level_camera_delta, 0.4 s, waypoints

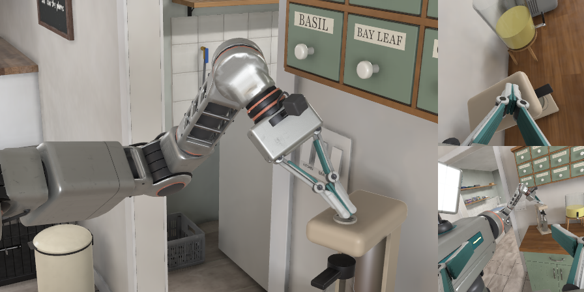R -545 259 459, 63 7 78, 78 2 -63, 144. L 193 400 894, 61 73 -31, -79 54 -27, 0. Camera 1644, 0 32 95, 100 -1 0

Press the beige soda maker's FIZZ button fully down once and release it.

R500499500500500500501 L433438501495507492540
